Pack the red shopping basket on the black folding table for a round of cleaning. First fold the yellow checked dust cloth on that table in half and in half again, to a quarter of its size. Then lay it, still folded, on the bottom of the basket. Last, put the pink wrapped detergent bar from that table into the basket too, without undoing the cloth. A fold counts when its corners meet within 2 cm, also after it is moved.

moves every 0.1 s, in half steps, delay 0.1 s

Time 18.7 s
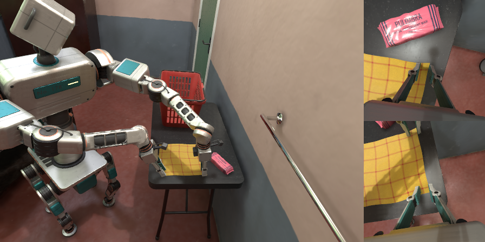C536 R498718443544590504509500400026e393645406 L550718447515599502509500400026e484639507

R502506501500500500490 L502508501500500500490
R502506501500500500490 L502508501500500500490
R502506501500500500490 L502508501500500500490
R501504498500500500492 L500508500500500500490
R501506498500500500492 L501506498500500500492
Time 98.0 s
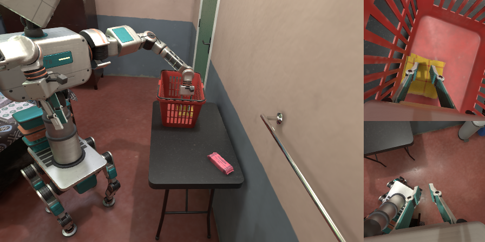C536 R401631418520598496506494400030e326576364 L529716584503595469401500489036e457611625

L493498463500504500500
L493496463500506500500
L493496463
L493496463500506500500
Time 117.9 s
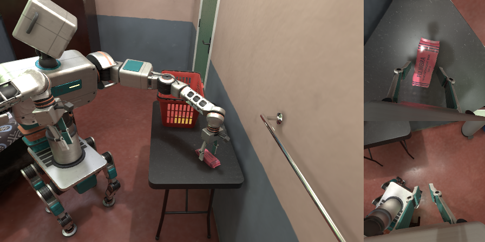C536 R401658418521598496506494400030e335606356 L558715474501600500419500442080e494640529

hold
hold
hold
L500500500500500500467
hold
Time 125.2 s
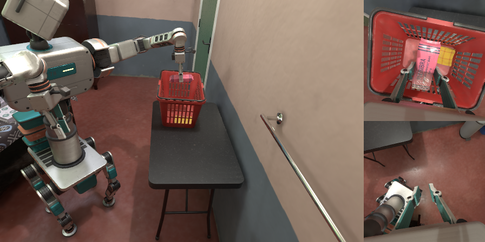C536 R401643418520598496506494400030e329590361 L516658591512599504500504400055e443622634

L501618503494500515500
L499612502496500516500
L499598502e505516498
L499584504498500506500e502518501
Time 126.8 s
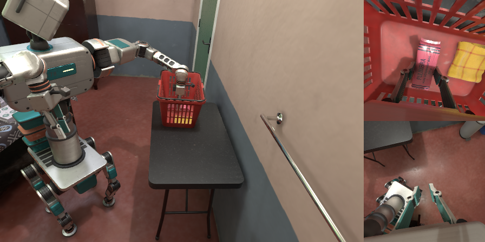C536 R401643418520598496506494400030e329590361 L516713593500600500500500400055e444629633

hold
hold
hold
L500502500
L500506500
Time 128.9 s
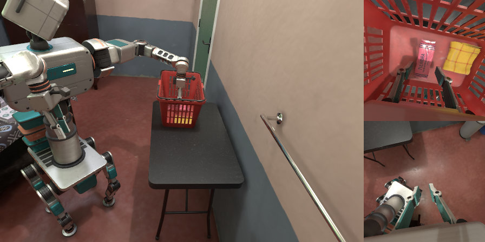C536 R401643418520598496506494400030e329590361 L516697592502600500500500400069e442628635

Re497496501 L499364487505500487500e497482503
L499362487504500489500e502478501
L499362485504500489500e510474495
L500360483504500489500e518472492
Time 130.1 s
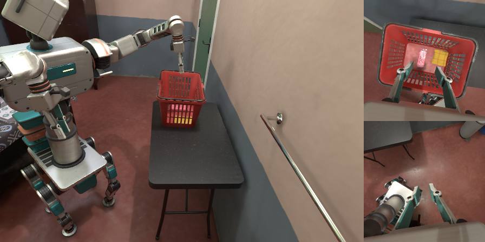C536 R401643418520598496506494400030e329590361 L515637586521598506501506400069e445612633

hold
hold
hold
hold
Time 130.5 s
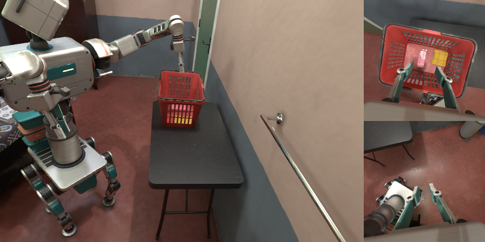C536 R401643418520598496506494400030e329590361 L515637586521598506501506400069e445611633

hold
hold
hold
hold
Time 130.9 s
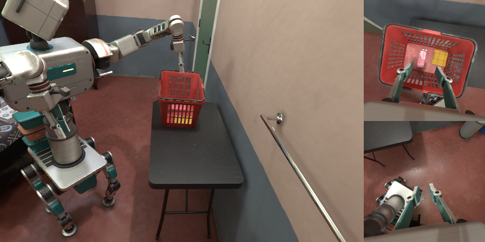C536 R401643418520598496506494400030e329590361 L515637586521598506501506400069e445611633

done
